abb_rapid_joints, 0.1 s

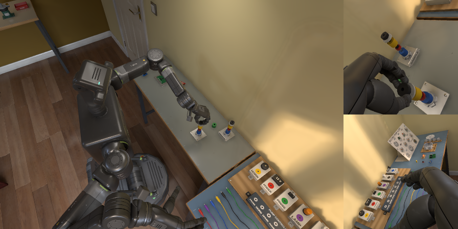R joints 91 143 -42 138 102 -63 98, 206 -462 1321, 79 29 -54, 32 -95 -4, 96, tips 15 -12 123, 21 106 124, 4 106 125, -13 107 122, -28 104 102. L joints 94 18 -101 99 56 -64 72, 487 -35 1006, -1 1 -100, -94 35 1, 17, tips 16 -31 124, 25 -63 126, 6 -63 125, -10 -41 57, -21 -41 52. Torso joints 360. Base. Camera 126 -534 1962, 19 53 -83, 94 -34 -1
T_ROB_R: MoveAbsJ [90.7,143.3,-42.0,137.9,101.5,-63.1,97.9], vmax, fine, tool0;
T_ROB_R: g_MoveTo 96.0;
T_ROB_R: Set_thumb [14.9,-12.0,123.1];
T_ROB_R: Set_index [21.1,105.6,124.2];
T_ROB_R: Set_middle [3.9,106.3,125.3];
T_ROB_R: Set_ring [-12.5,106.7,121.6];
T_ROB_R: Set_little [-28.2,104.4,102.2];
T_ROB_L: MoveAbsJ [93.5,18.0,-100.9,99.2,56.4,-64.4,71.6], vmax, fine, tool0;
T_ROB_L: g_MoveTo 17.4;
T_ROB_L: Set_thumb [15.8,-30.6,124.3];
T_ROB_L: Set_index [24.5,-63.3,125.6];
T_ROB_L: Set_middle [5.6,-62.7,124.7];
T_ROB_L: Set_ring [-10.2,-41.1,56.8];
T_ROB_L: Set_little [-21.4,-40.7,51.7];
Set_torso [359.9];
Set_base [0.0,0.0,0.0];

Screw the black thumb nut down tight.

T_ROB_R: MoveAbsJ [90.5,143.1,-41.5,137.4,101.9,-63.4,97.8], vmax, fine, tool0;
T_ROB_L: MoveAbsJ [93.7,22.4,-101.0,96.7,68.9,-49.2,40.5], vmax, fine, tool0;
T_ROB_L: g_MoveTo 2.6;
T_ROB_L: Set_thumb [16.5,-45.2,120.2];
T_ROB_L: Set_index [22.9,-54.7,123.2];
T_ROB_L: Set_middle [5.5,-57.3,122.7];
T_ROB_L: Set_ring [-10.2,-43.1,55.8];
T_ROB_L: Set_little [-21.4,-41.7,50.7];
Set_torso [357.0];
Set_base [0.0,-0.1,0.0];
